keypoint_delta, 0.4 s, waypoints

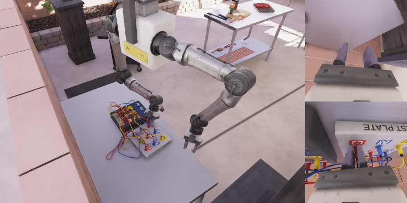R -40 1106 956, -27 87 -40, 82 -1 -57, 11. L 194 992 668, -23 89 -39, 86 0 -52, 44. Base. Camera 1163, -1 68 73, 100 2 0

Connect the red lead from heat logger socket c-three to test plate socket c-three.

R502513503509501494491501506 L500500500 B500500500
